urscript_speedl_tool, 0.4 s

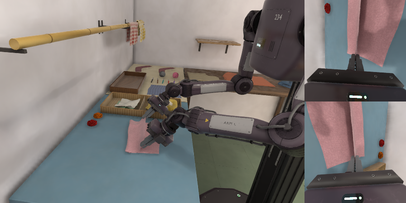R -11 503 929, -67 73 -15, -74 -68 -2, 2. L -7 505 688, -67 73 12, 74 68 1, 2. Base. Camera 547, 2 40 91, 100 -6 0

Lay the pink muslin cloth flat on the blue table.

speedl(in_tool([0.003, -0.063, -0.026, -0.03, 0.00, 0.02]), a=5) # right
rq_move(255) # right
speedl(in_tool([0.004, 0.060, -0.023, 0.02, 0.01, 0.00]), a=5) # left
rq_move(252) # left
set_base([0.000, 0.000, 0.000])
